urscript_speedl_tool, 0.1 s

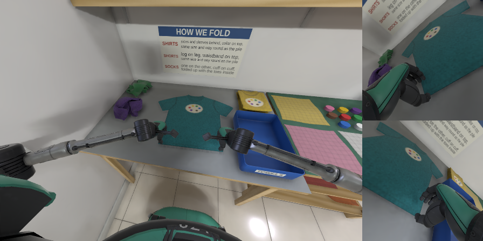R 180 509 306, 0 100 1, 15 -1 99, 38, tips 15 21 124, 21 73 125, 4 74 125, -12 74 122, -28 76 109. L -101 514 349, 1 100 1, -14 1 -99, 38, tips 15 -20 125, 21 -73 125, 4 -74 125, -12 -74 122, -27 -76 109. Base. Head 9 43. Camera 554, -1 74 67, 100 1 0

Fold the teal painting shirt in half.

speedl(in_tool([0.000, -0.002, 0.066, 0.00, 0.00, 0.00]), a=5) # right
rq_move(154) # right
set_thumb([0.000, 0.000, 0.000]) # right
set_index([0.000, 0.000, 0.000]) # right
set_middle([0.000, 0.000, 0.000]) # right
set_ring([0.000, 0.000, 0.000]) # right
set_little([0.000, 0.000, 0.000]) # right
speedl(in_tool([0.004, -0.004, 0.053, 0.00, 0.00, 0.00]), a=5) # left
rq_move(153) # left
set_thumb([0.000, 0.000, 0.000]) # left
set_index([0.000, 0.000, 0.000]) # left
set_middle([0.000, 0.000, 0.000]) # left
set_ring([0.000, 0.000, 0.000]) # left
set_little([0.000, 0.000, 0.000]) # left
set_base([0.000, 0.000, 0.00])
set_head([0.00, 0.00])
